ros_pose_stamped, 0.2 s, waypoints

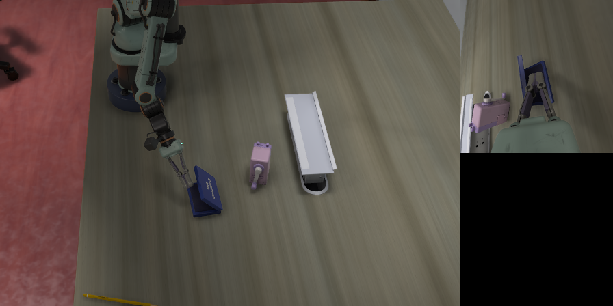R 411 160 68, 63 43 -64, 18 -89 -42, 0. Camera 1547 227 1311, -71 2 -71, 1 100 3
pose: {position: {x: 0.4113, y: 0.1605, z: 0.0678}, orientation: {x: -0.907, y: -0.009, z: -0.352, w: 0.233}}
gripper: {position: 0.0000}

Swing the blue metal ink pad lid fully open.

pose: {position: {x: 0.4090, y: 0.1691, z: 0.0523}, orientation: {x: -0.904, y: -0.003, z: -0.348, w: 0.248}}
